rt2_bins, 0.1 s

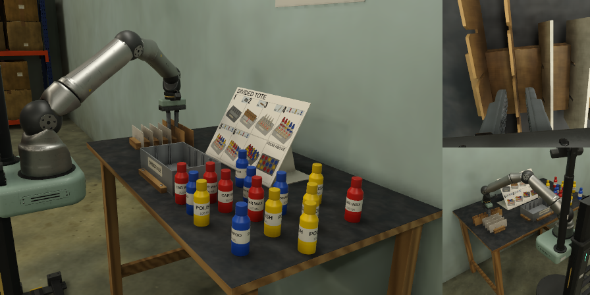R 603 309 75, 0 0 -100, -100 5 0, 22. Base. Camera -96 -1261 482, 50 82 -28, 86 -52 1

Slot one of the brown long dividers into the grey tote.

0 128 128 125 128 128 128 205 128 128 128
